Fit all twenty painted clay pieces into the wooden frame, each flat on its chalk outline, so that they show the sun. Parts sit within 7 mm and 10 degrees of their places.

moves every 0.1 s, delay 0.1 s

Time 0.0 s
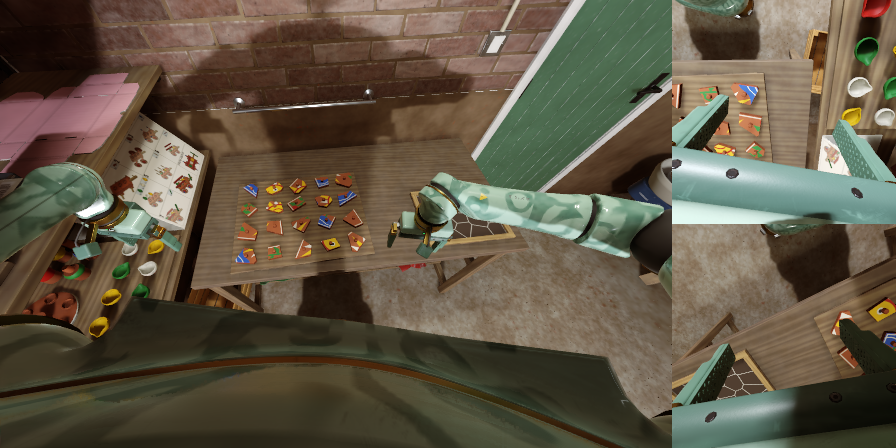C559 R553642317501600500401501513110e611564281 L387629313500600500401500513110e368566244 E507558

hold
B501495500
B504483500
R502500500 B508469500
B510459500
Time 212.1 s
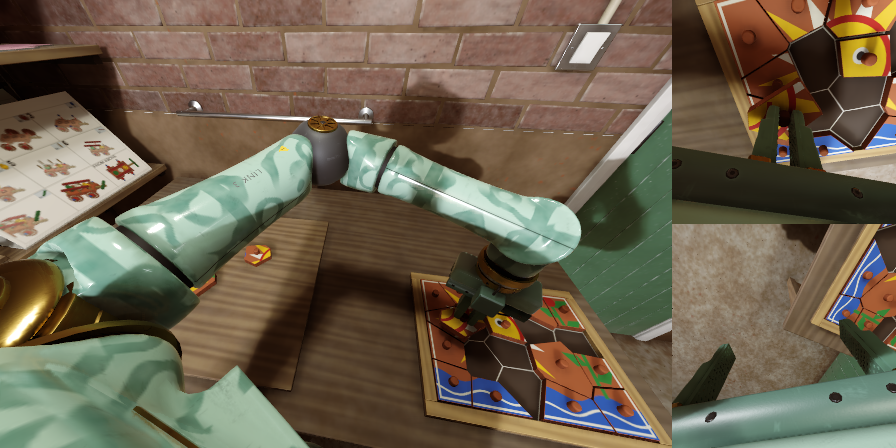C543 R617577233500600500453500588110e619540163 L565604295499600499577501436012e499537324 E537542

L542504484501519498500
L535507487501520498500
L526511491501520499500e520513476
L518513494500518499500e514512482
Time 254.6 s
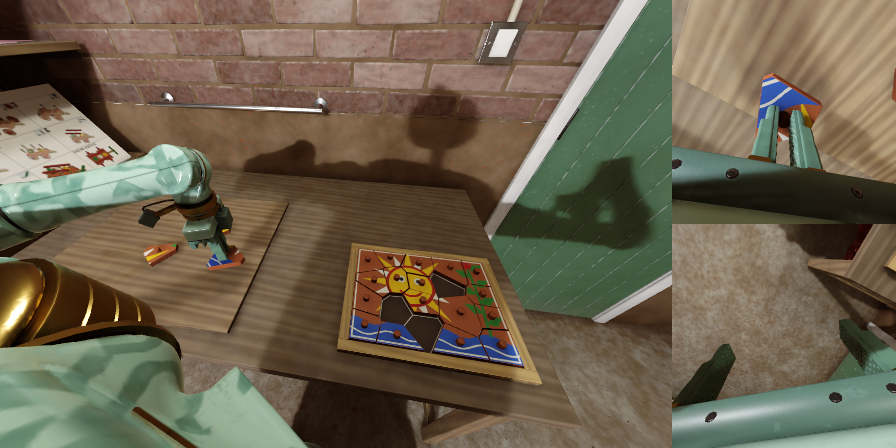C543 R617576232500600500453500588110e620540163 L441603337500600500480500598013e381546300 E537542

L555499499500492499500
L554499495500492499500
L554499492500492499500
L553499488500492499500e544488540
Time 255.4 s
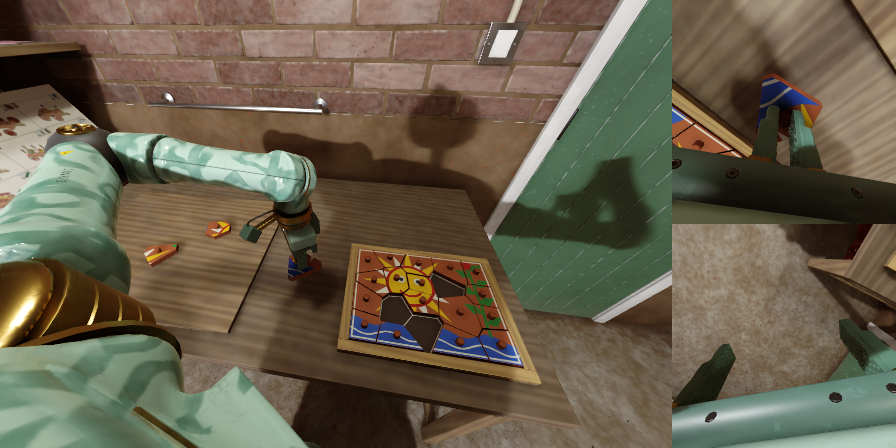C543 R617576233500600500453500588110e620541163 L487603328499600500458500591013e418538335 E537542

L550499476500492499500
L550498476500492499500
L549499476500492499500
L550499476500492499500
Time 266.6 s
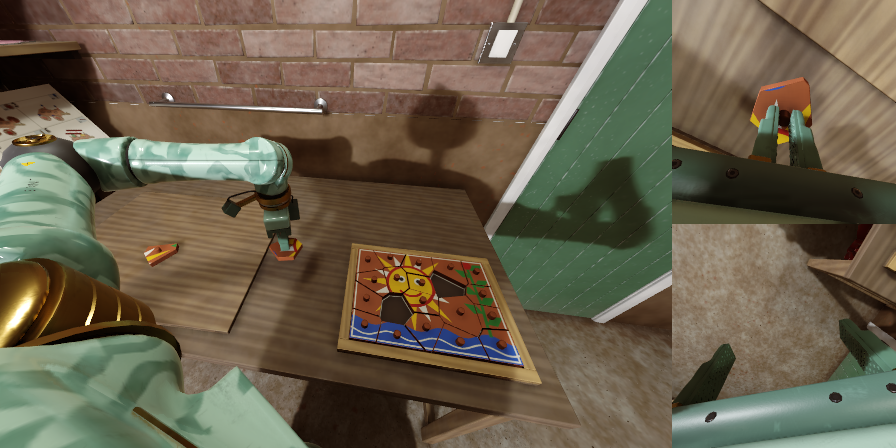C543 R617576232500600500453500588110e619540163 L475603340499600500477500597012e406540328 E537542

L548499474500488499500
L548499474499488500500
L549500475499488500500
L549500475500488499500
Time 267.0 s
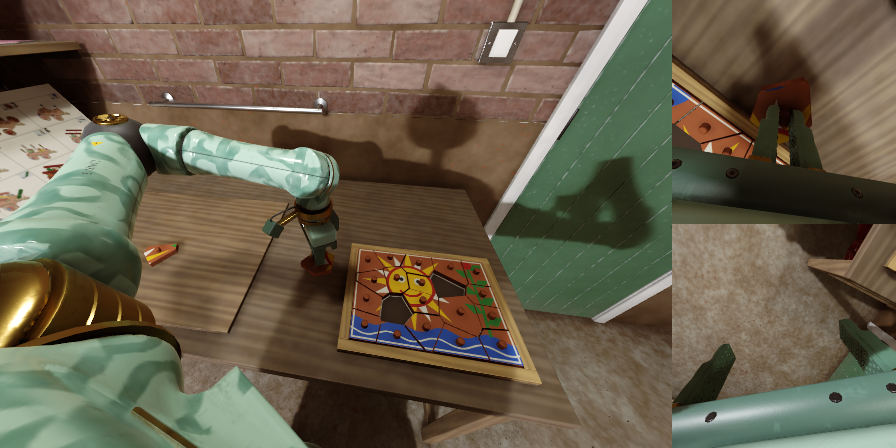C543 R617576232500600500453500588110e619540163 L496603329499600500460499591012e427536338 E537542

L548499475500487499500
L548499475500487499500
L548501475500488499500
L543504478500488499500
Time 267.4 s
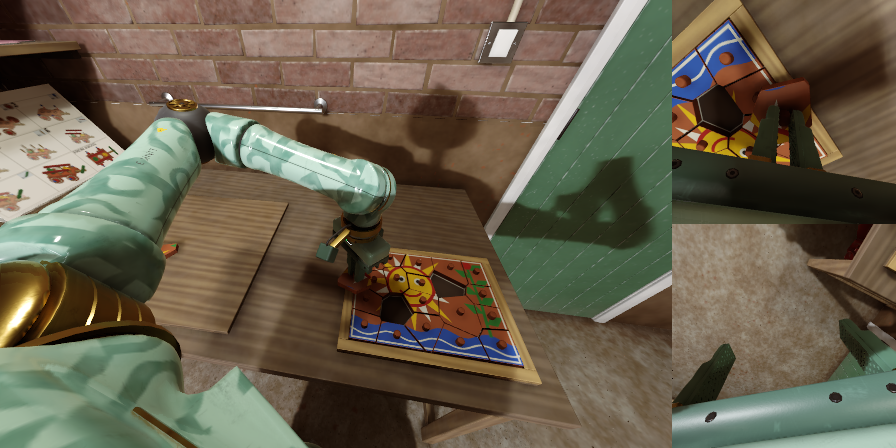C543 R617576232500600500453500588110e619540163 L516603318499600500443499582012e452533341 E537542

L536507481500488500500
L527511486500488500500
L520513490500488499500
L511512495500490499500
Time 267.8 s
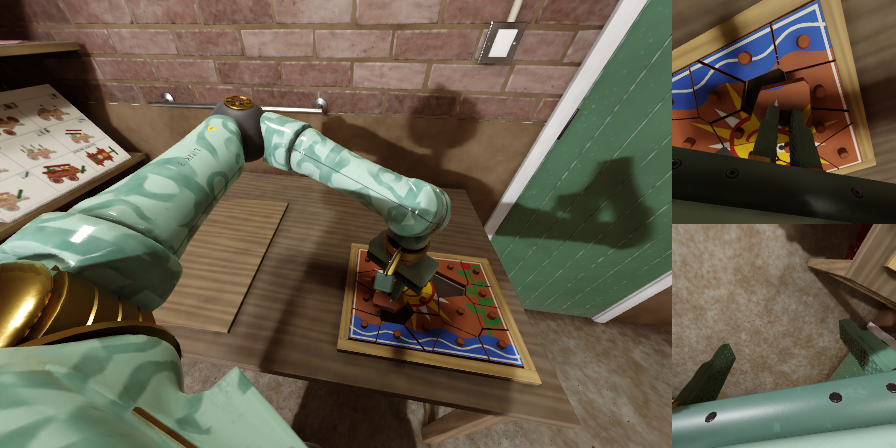C543 R617576232500600500453500588110e619540163 L530607310499600501429499571012e467534339 E537542

L504510498500492499500
L501507499
L500504500500499500500
hold
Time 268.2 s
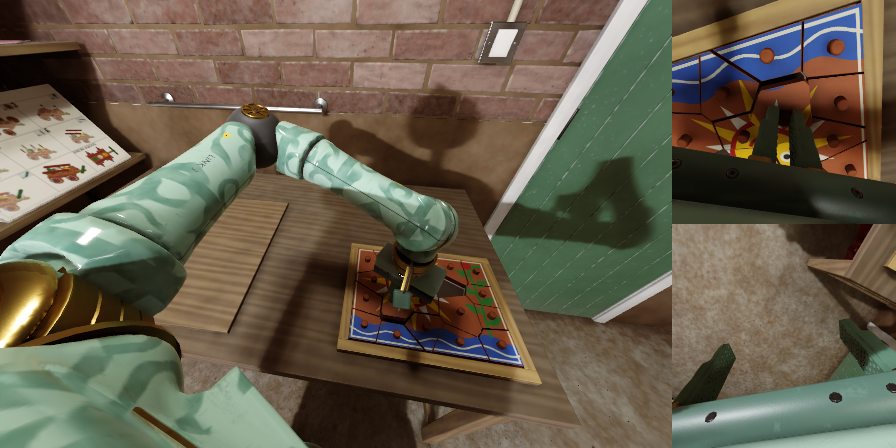C543 R617576232500600500453500588110e619540163 L533611309500600500423500564012e469536339 E537542

hold
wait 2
L500501499
L500502499
L499504499
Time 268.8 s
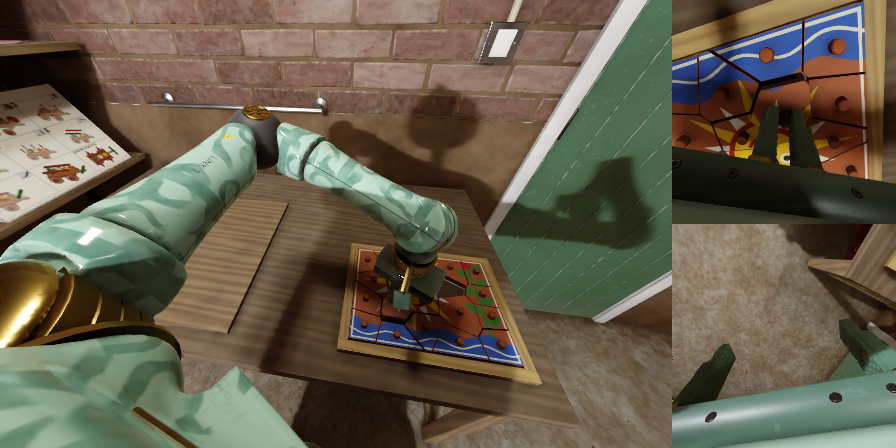C543 R617576232500600500453500588110e619540163 L533612309500600500423500564012e469536339 E537542

L499505499
L499505499
L500504500
L500504500
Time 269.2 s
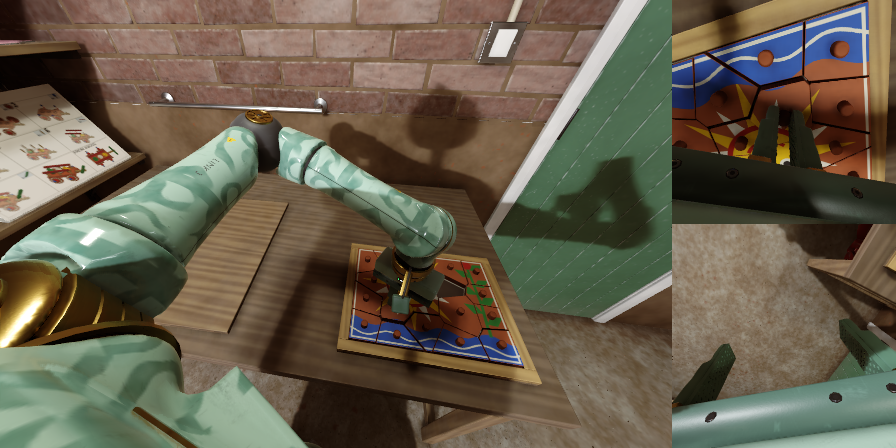C543 R617576232500600500453500588110e619540163 L532614309500600500423500564012e469538339 E537542

L500503500
L500502500
L500502499
L499503499
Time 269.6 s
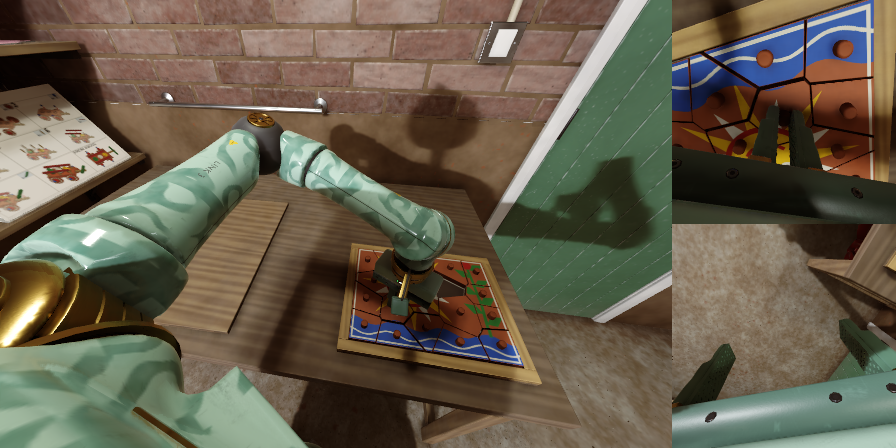C543 R617576232500600500453500588110e619540163 L533616309500600500423500564012e470539339 E537542

L499503500
L500499500
hold
hold
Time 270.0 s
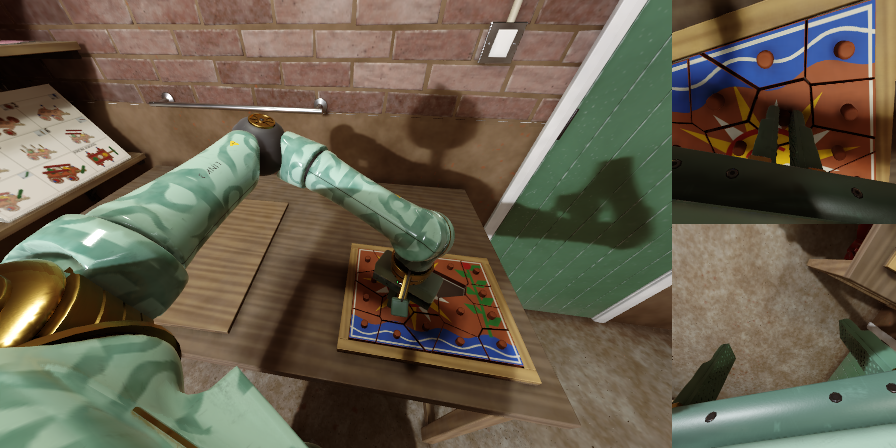C543 R617576232500600500453500588110e619540163 L533616309500600500423500564012e470539339 E537542

hold
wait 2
L499500500500500500520
hold
hold
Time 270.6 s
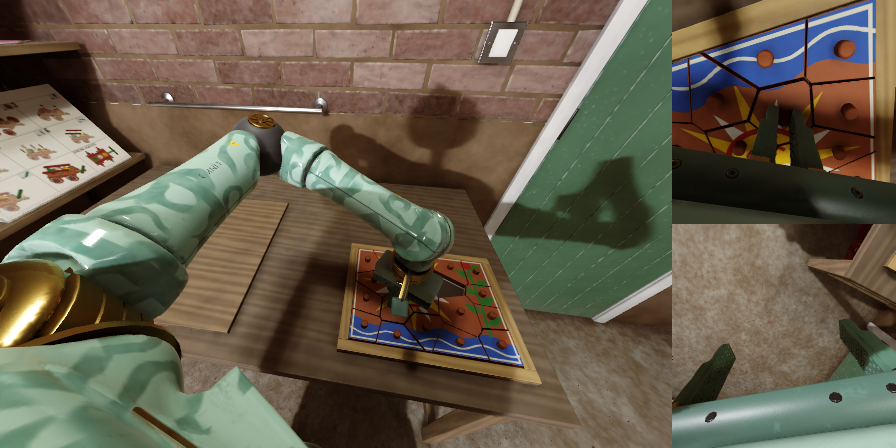C543 R617576232500600500453500588110e619540163 L533616309500600500423500564032e470539339 E537542

hold
L500496499
L500488499
L497479501
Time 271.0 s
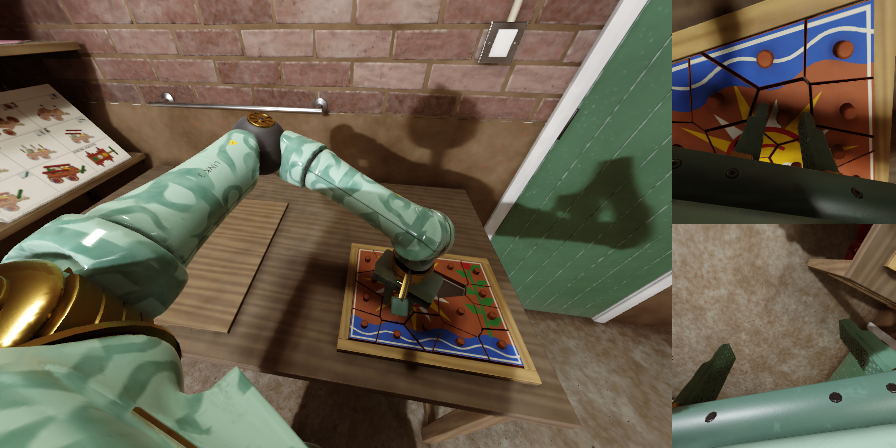C543 R617576232500600500453500588110e619540163 L533614309500600500423500564032e470537339 E537542

L488471504
L477469508
L465477513
L455487517
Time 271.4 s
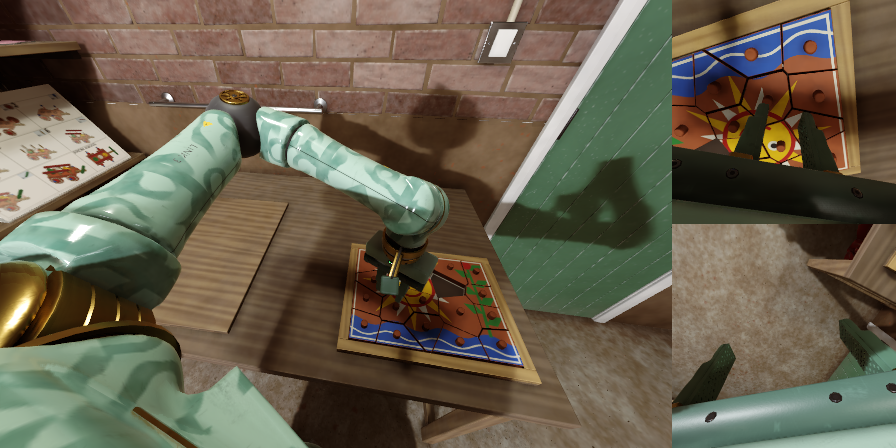C543 R617576232500600500453500588110e619540163 L526603312500600500423500564032e463531340 E537542

L449495519
L448498519500501500500
L449500519
L449500519
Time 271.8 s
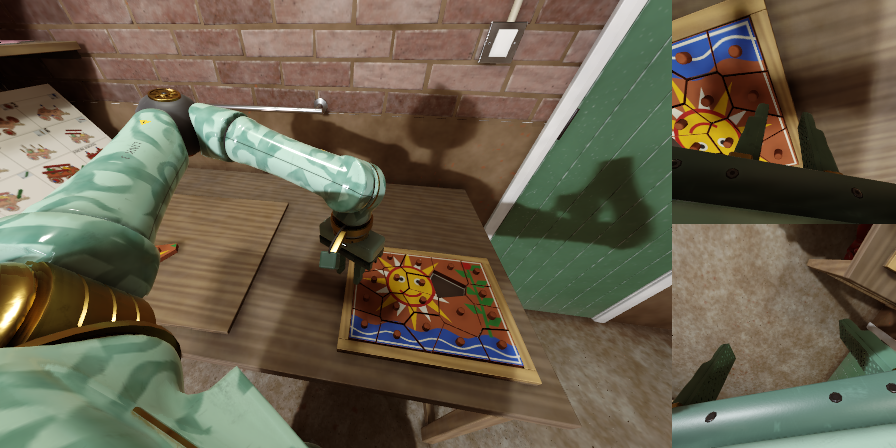C543 R617576232500600500453500588110e619540163 L505601320501600500423500564032e439530340 E537542

L448501520
L448501520
L448501519
L448500518
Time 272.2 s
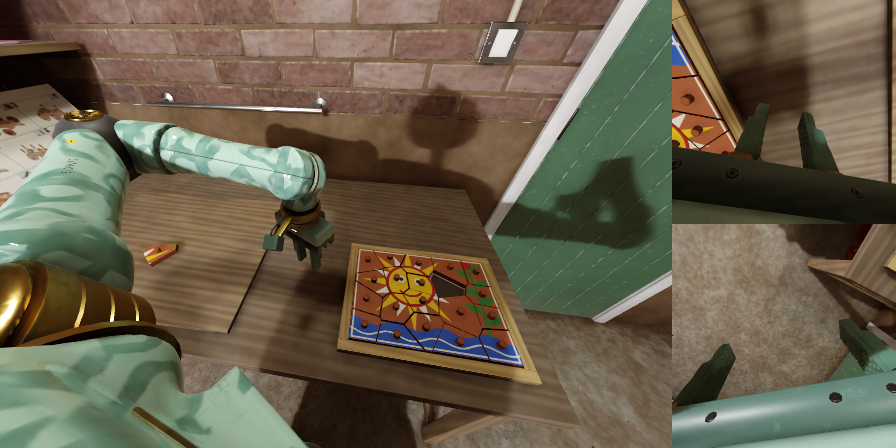C543 R617576232500600500453500588110e619540163 L480601330501600500423500564032e407537329 E537542

L448500516500501501500
L447500514
L446501511
L445501509
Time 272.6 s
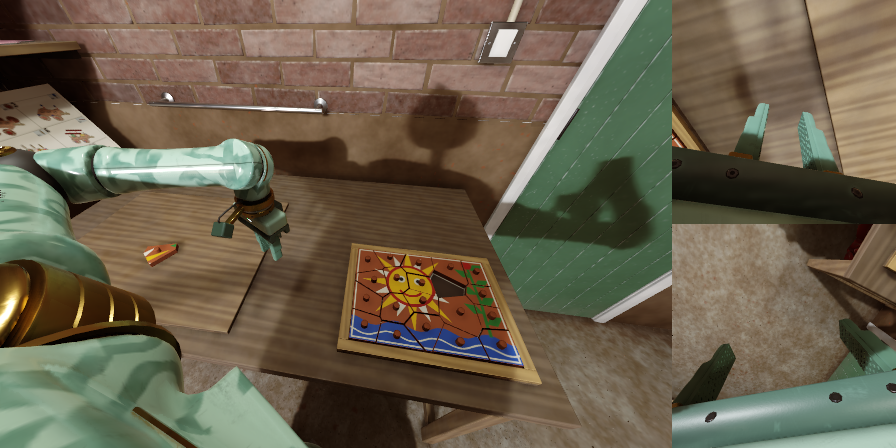C543 R617576232500600500453500588110e619540163 L458601337501600500424500565032e389544312 E537542

L445501509e472518456
L445500509e478518459
L445501509e483516462
L445501509e486514464
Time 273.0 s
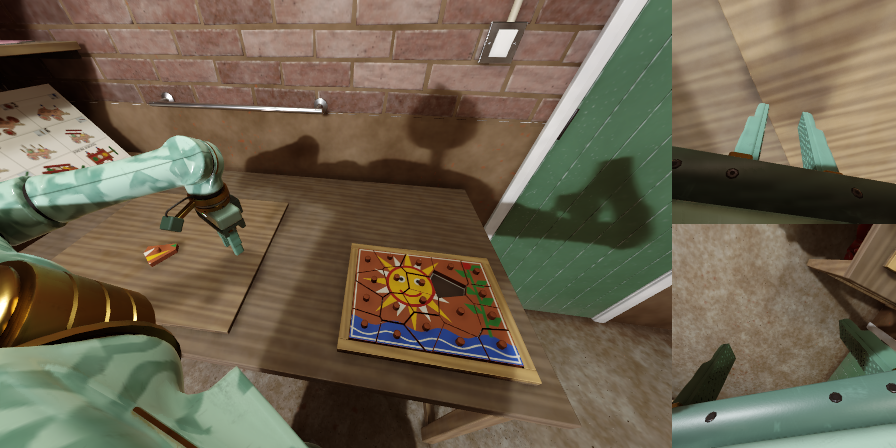C543 R617576232500600500453500588110e619540163 L435601341500600500424500565032e379551294 E537542

L445501509500501500500
L445500509
L445500509e496510479
L445501509e498511484
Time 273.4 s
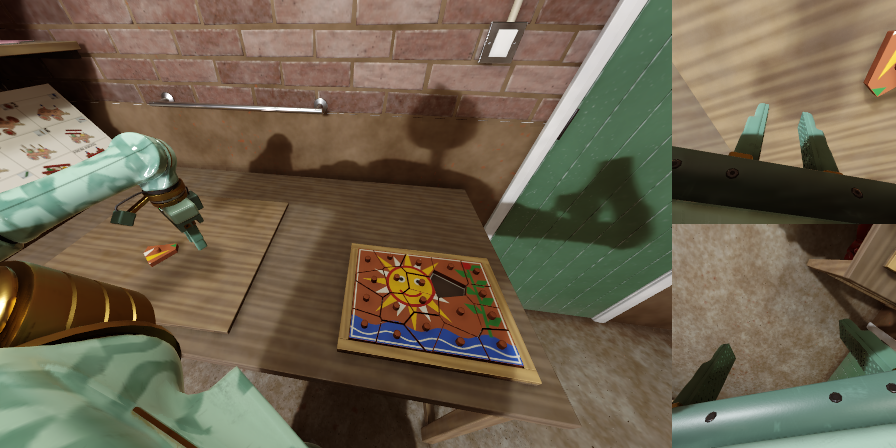C543 R617576232500600500453500588110e619540163 L414601345501600500425501566032e376555285 E537542

L445502509e499510487
L447502509e500508492
L452503508501500501500e501507497
L460505506e501506498
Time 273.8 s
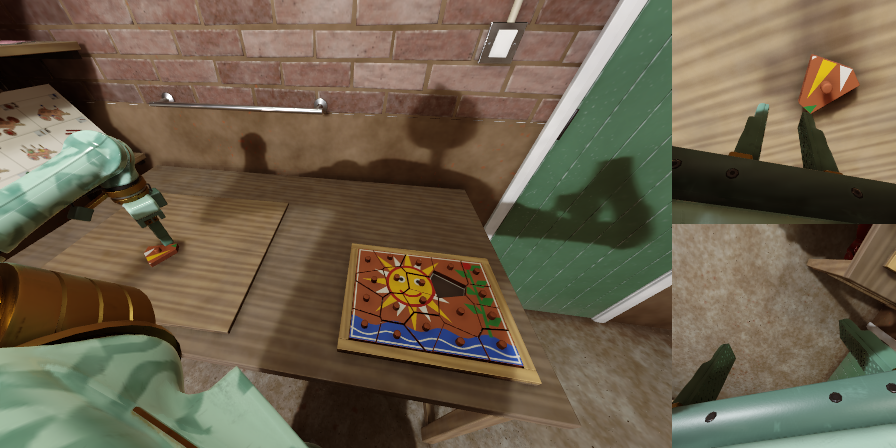C543 R617576232500600500453500588110e620540163 L390601349501600500425501566032e375560279 E537542

L472506504e501505499
L483507502e502507501
Le501504500
L498501500
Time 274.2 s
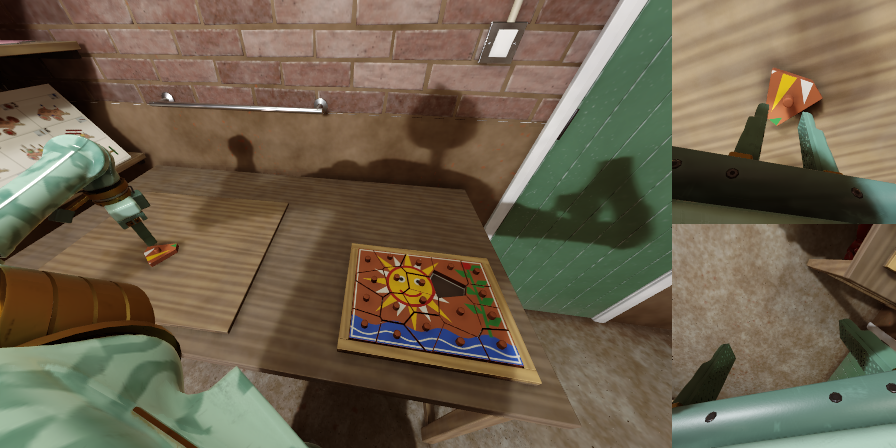C543 R617576232500600500453500588110e620540163 L382604351501600500424500565032e376562279 E537542

hold
hold
L498507501
L497515501
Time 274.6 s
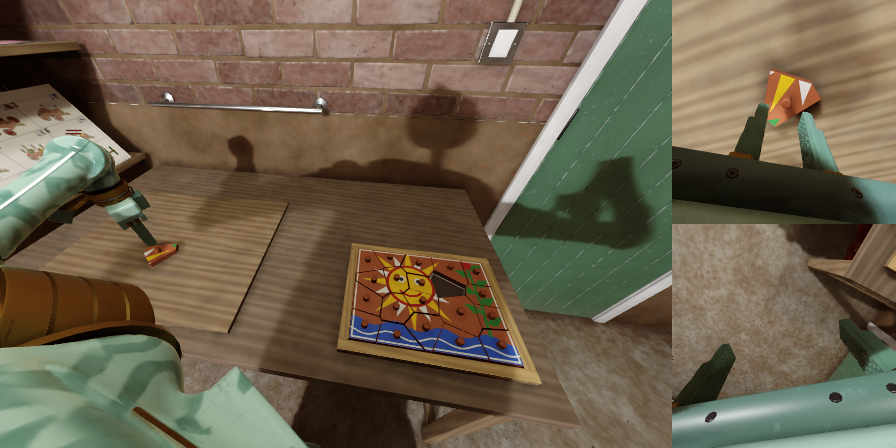C543 R617576232500600500453500588110e619540163 L381605351500600500425500566032e376562279 E537542

L498518501
L499517500e503510500
L500513500500501500500e503510499
L500509500
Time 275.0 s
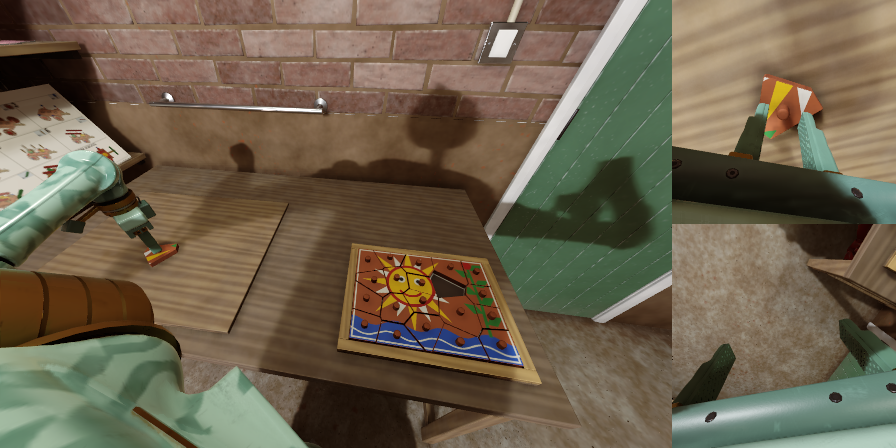C543 R617576232500600500453500588110e620540163 L381612351500600500425500566032e377566279 E537542

L499506500
L500503499
L500501499
L500500500
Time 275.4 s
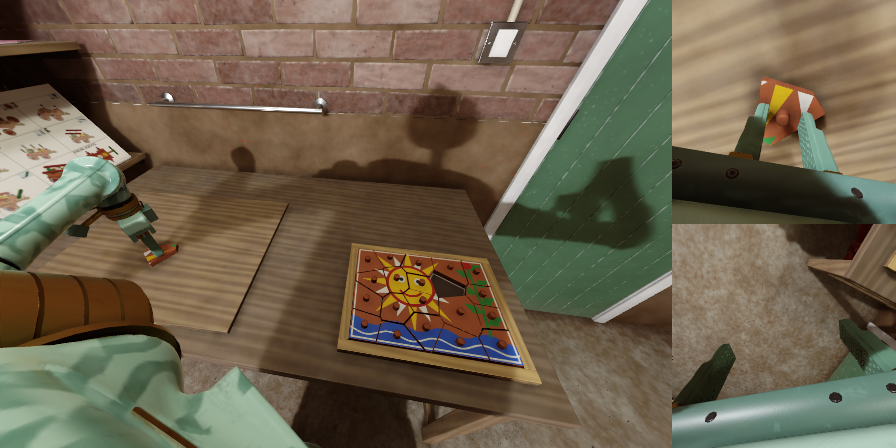C543 R617576232500600500453500588110e619540163 L381614351500600500425500566032e377567278 E537542

hold
L500500500500500500468
hold
hold
hold
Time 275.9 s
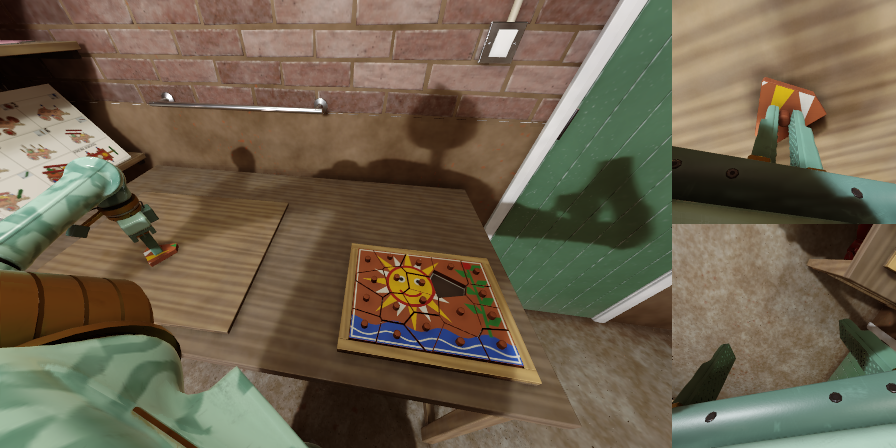C543 R617576232500600500453500588110e619540163 L381614351500600500425500566012e377567279 E537542

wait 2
L500490500
L503480499
L514475497500501500500e497489502
L527475495500503500500
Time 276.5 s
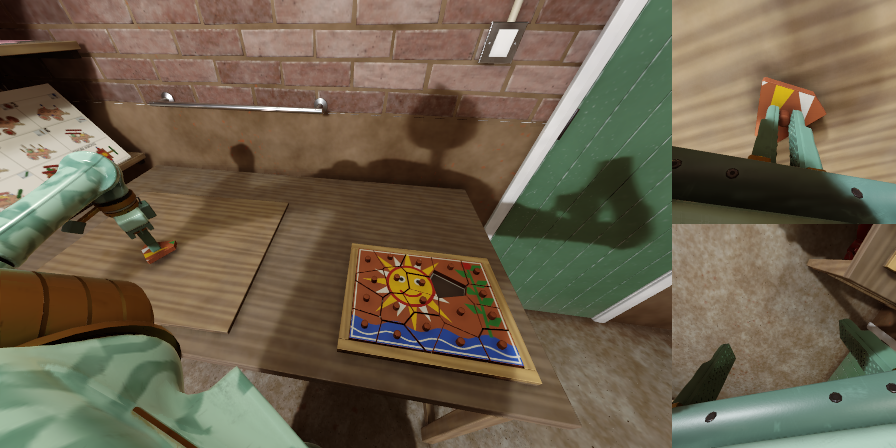C543 R617576232500600500453500588110e620540163 L382609351500600500425500566012e376564279 E537542

L541482494500505500500
L550491493499506500500e499490507
L554496493499506500500e500494509
L555499492500506499500e502493514
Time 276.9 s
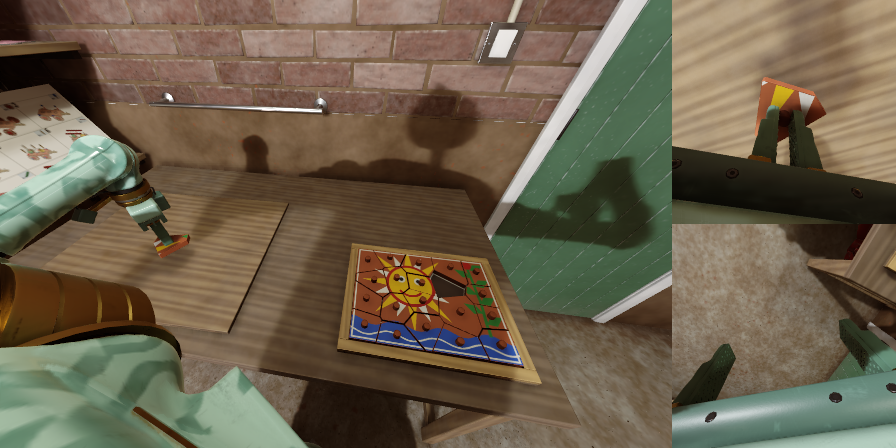C543 R617576232500600500453500588110e619540163 L400603348499600500430499571012e376559281 E537542

L555500492500506499500e503491518
L555499492500506499500e505490523
L555499492499507499500e507488528
L555499492499507499500e510488532
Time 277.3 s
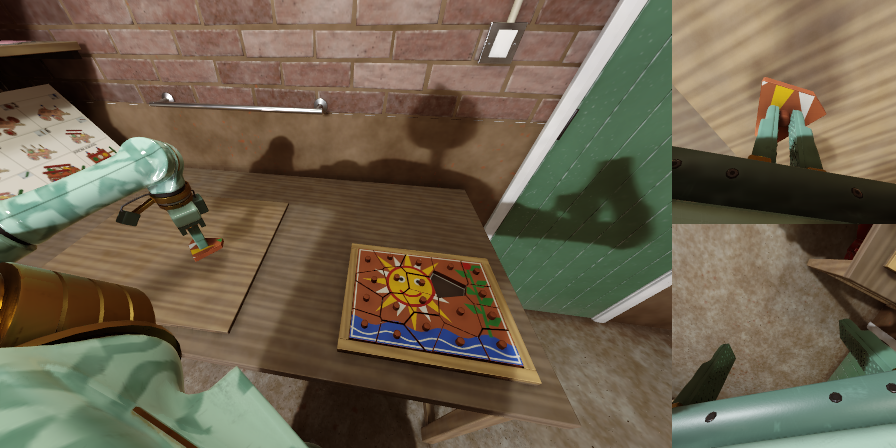C543 R617576232500600500453500588110e620540163 L424603345499600501437499578012e378555291 E537542

L555499492500506499500e515487536
L555499492500506500500
L555499491500506500500
L555499492500507499500
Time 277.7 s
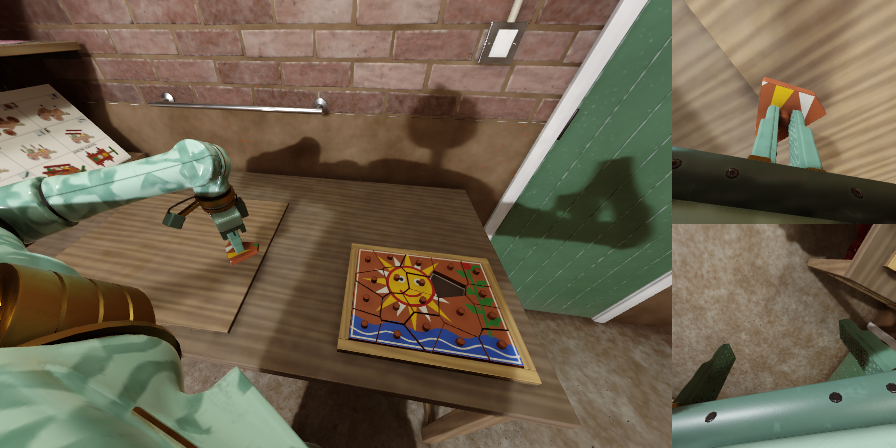C543 R617576232500600500453500588110e620540163 L448603341499600500444499583012e386547308 E537542

L555499493500507499500
L555499492500506499500
L555499492500506499500
L555499492500506499500
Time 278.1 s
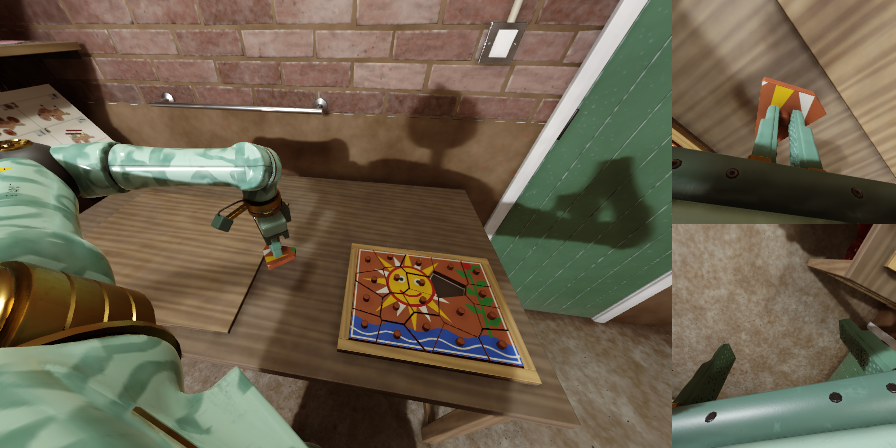C543 R617576232500600500453500588110e619540163 L471603337499600500453500588012e403538326 E537542

L555499493500506499500e554481531
L555499493500506499500e557483526
L555498493500506499500e556486520
L555498492501507499500
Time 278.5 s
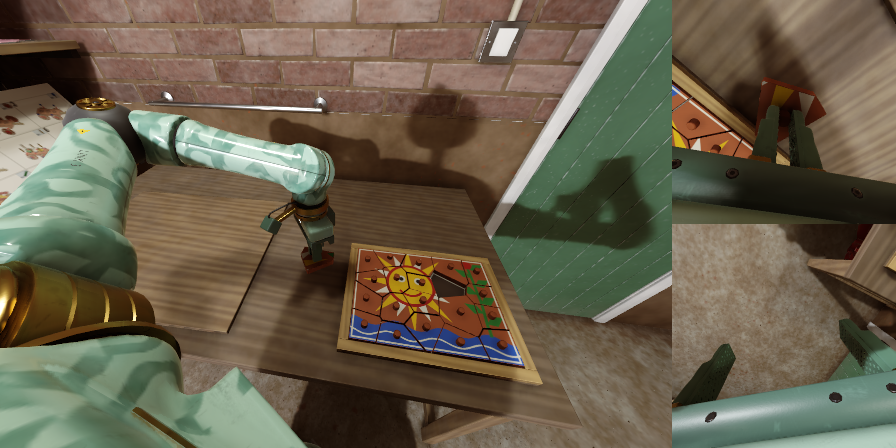C543 R617575232500600500453500588110e619539162 L494602333499600500461500592012e427530337 E537542

L554499492501507499500
L555500493500506499500
L556499494500506499500
L555499493501506499500
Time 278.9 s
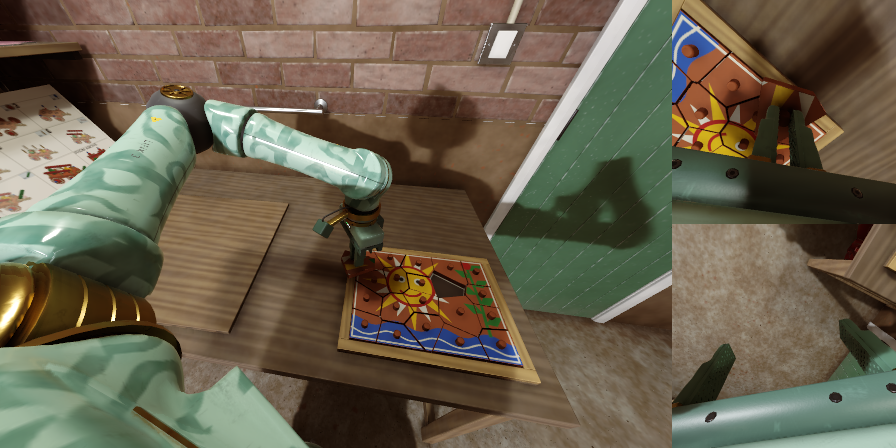C543 R617576232500600500453500588110e619540163 L518603330499600499470500595012e452529340 E537542

L555498492501506499500
L555499493500507499500
L556499493500507499500
L554501493501506499500
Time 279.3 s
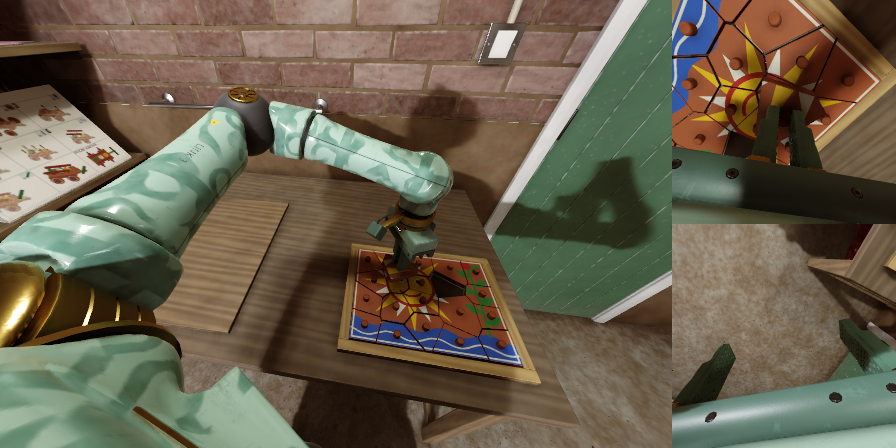C543 R617576232500600500453500588110e619540163 L542603327499600499480501598012e475531337 E537542

L549503494501506499500
L542506495501507499500
L532510496501507499500
L522513498501506499500
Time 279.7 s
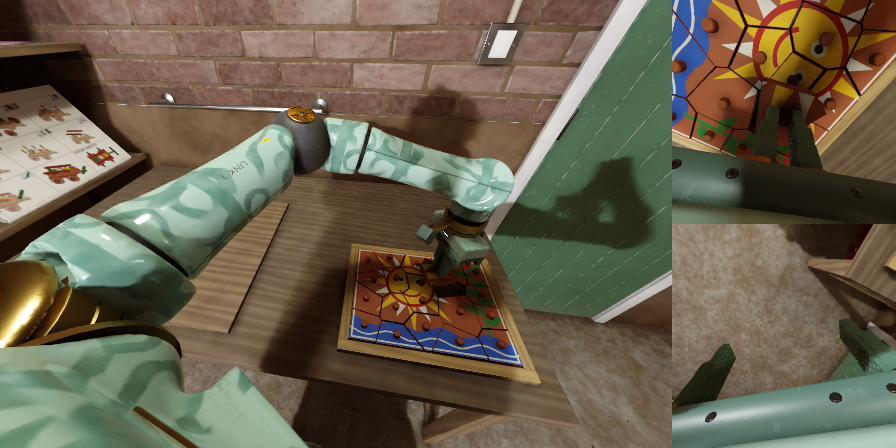C543 R617576232500600500453500588110e619540163 L562606323499600499489500599012e492536329 E537542

L512512500501505499500
L506510500501504499500
L502506500
L500503500
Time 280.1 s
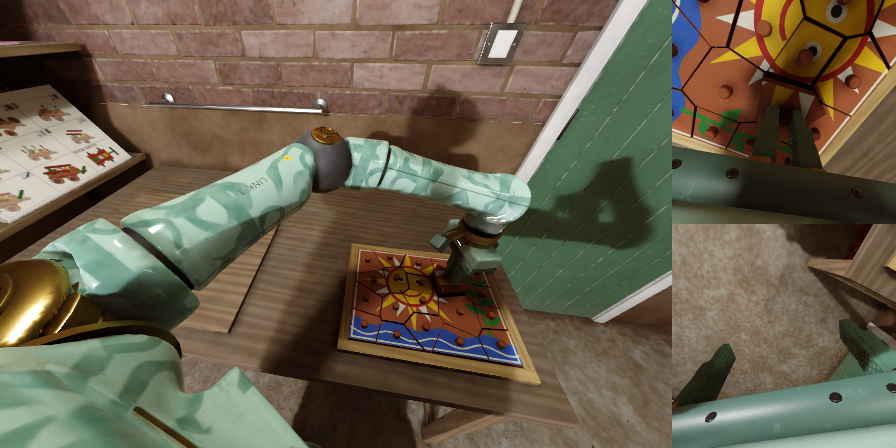C543 R617576232500600500453500588110e619540163 L566611323500600500496500600012e495540327 E537542

hold
hold
hold
L499500500
L499501500
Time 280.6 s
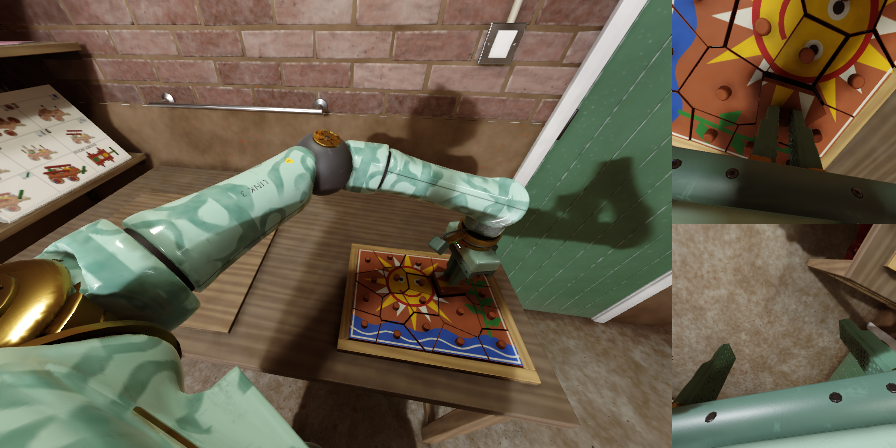C543 R617576232500600500453500588110e619540163 L566612323500600500496500600012e495541327 E537542

L498502500
L498502500
L499503500
L499504500
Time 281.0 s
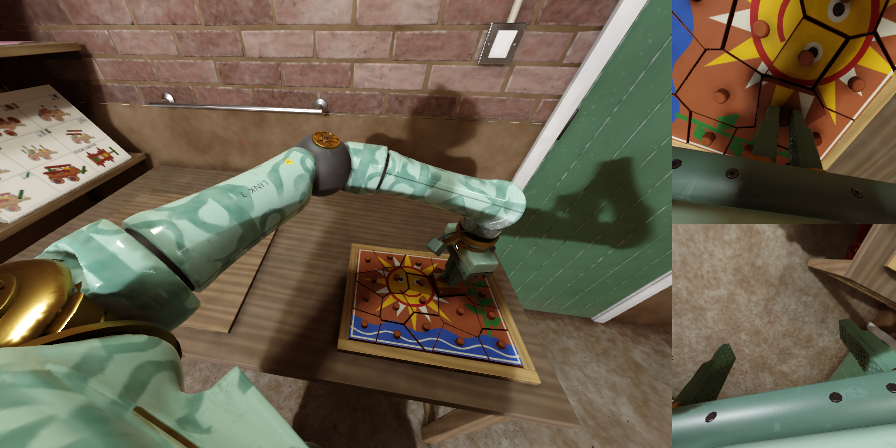C543 R617576232500600500453500588110e619540163 L566613323500600500496500600012e495541327 E537542

L499504499
L500504499
L500504499
L499504499
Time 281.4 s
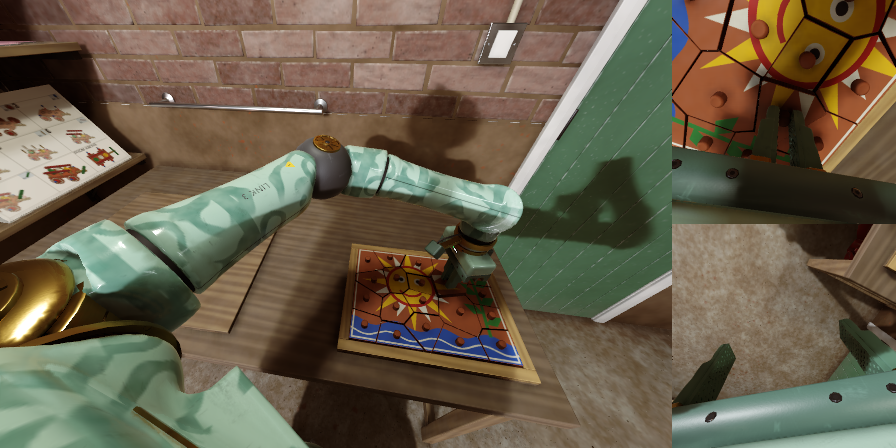C543 R617576232500600500453500588110e619540163 L566615323500600500496500600012e495543327 E537542

L499504499
L499503500
L500502500
L500502500
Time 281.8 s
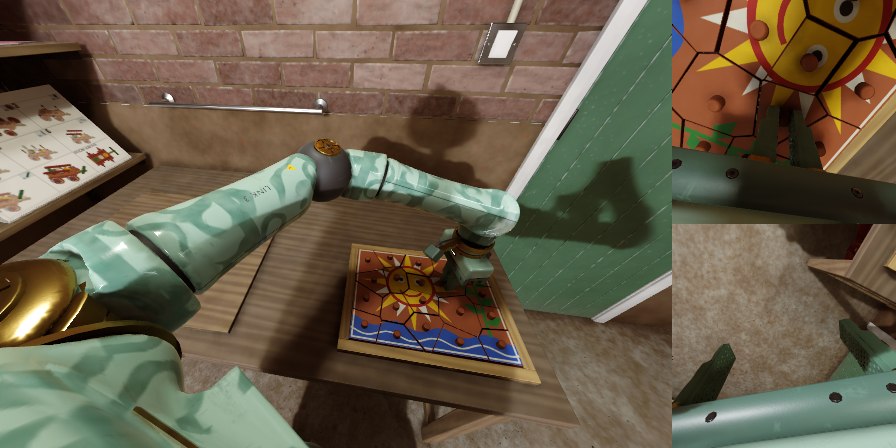C543 R617576232500600500453500588110e619540163 L566617323500600500496500600012e495544327 E537542

L500499500
hold
hold
hold
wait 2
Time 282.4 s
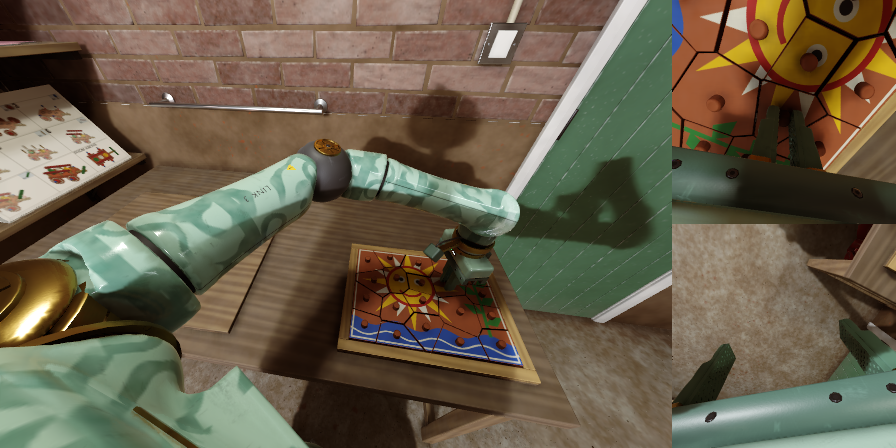C543 R617576232500600500453500588110e619540163 L566617323500600500496500600012e495544327 E537542

L499499500500500500519
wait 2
L500500499
L500499499
L500492500
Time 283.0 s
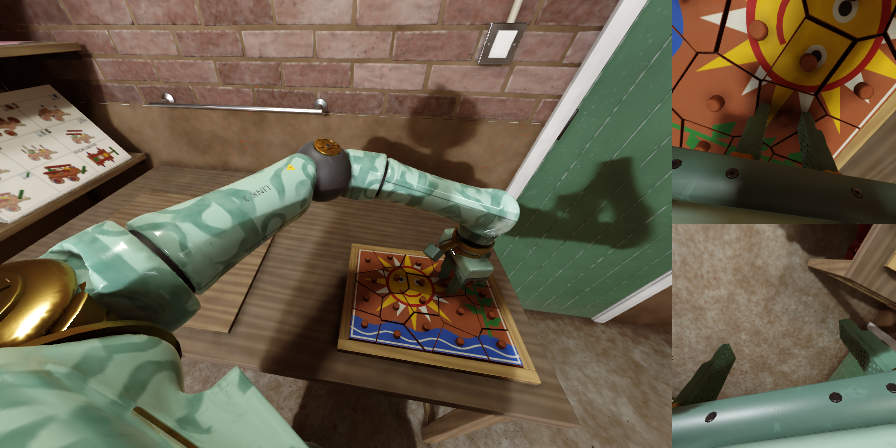C543 R617576232500600500453500588110e619540163 L566617323500600500496500600031e495544327 E537542

L499482500
L498472498
L496465497499500500540
L491459495499500500540
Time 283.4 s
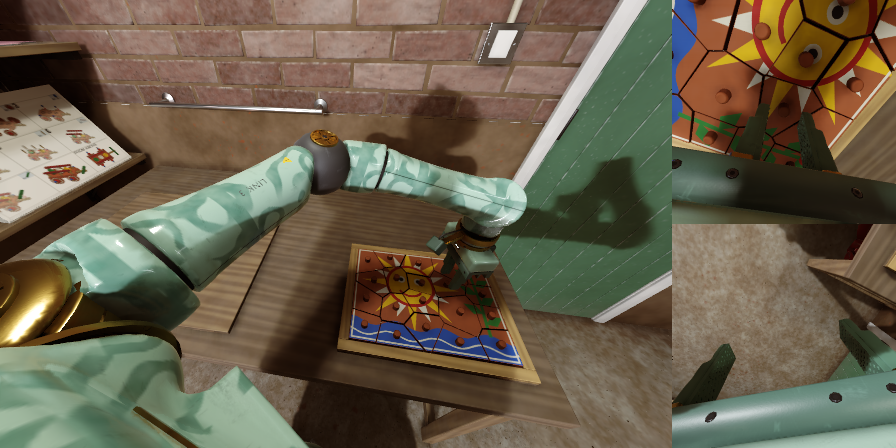C543 R617576232500600500453500588110e619540163 L565608322500600500496500600031e493537328 E537542

L486457492500500500540
L479458488500500500540
L474462485499500501534
L474468486
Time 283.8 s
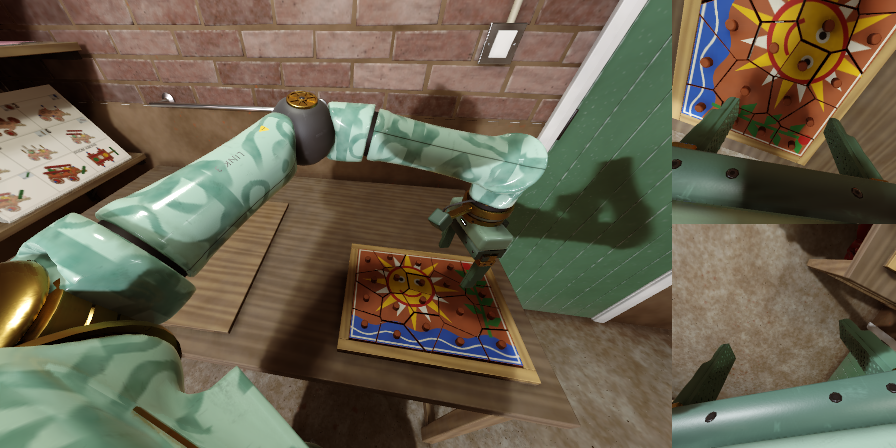C543 R617576232500600500453500588110e619540163 L558590319501600500496500600110e485525331 E537542

L476475487
L481482490
L487488493
L493494496
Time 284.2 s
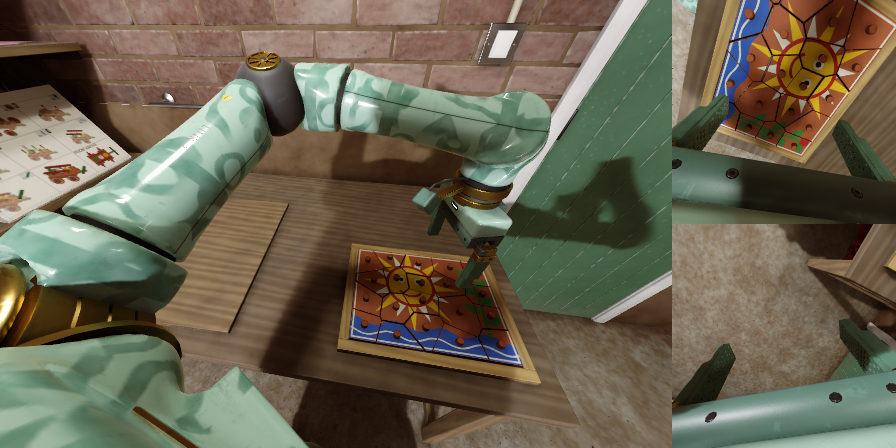C543 R617576232500600500453500588110e619540163 L549580314500600500496500600110e478518332 E537542

hold
hold
L500499500
hold
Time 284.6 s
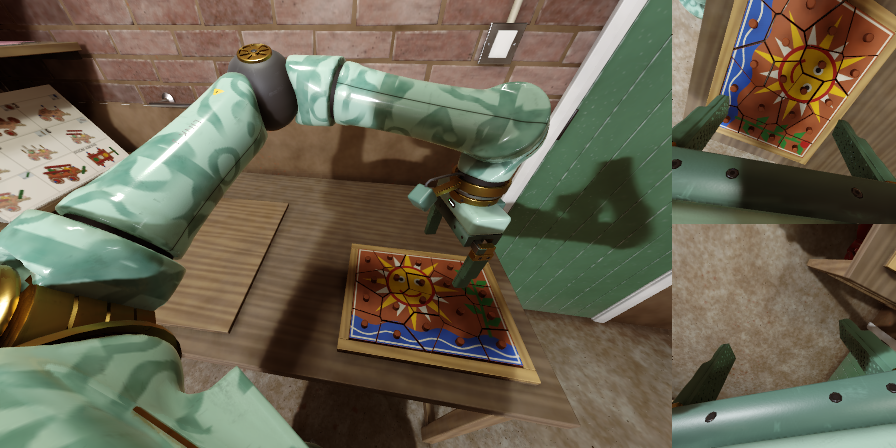C543 R617576232500600500453500588110e619540163 L548579314500600500496500600110e478518332 E537542

hold
hold
hold
hold
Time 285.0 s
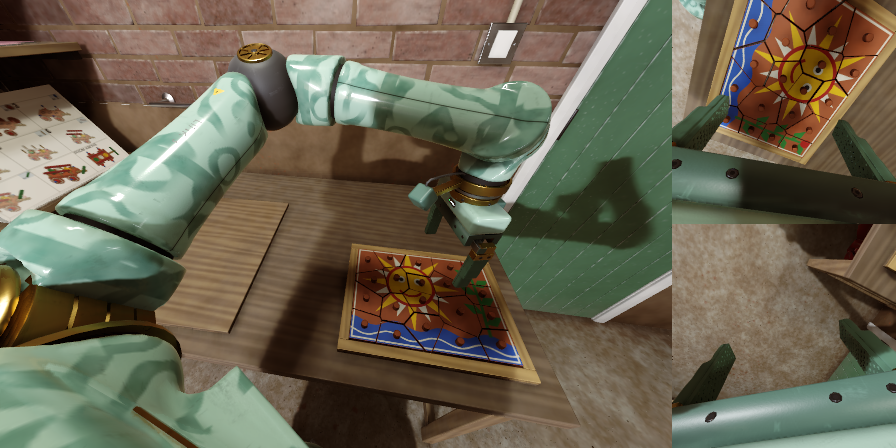C543 R617576232500600500453500588110e619540163 L548579314500600500496500600110e478518332 E537542

hold
hold
hold
hold
